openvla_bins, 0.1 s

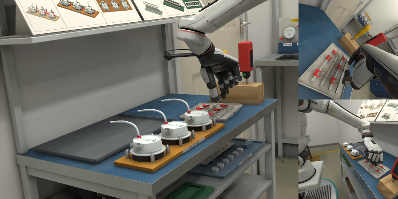R 251 3 1383, 29 94 15, 48 -28 83, 11, tips 24 43 155, 25 90 157, 9 62 105, -14 57 94, -31 56 85. Base. Camera 372, -9 -97 -22

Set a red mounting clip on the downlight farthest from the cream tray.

128 128 128 126 130 123 20 128 128 128 128 128 128 128 128 128 128 128 128 128 128 128 128 128 128
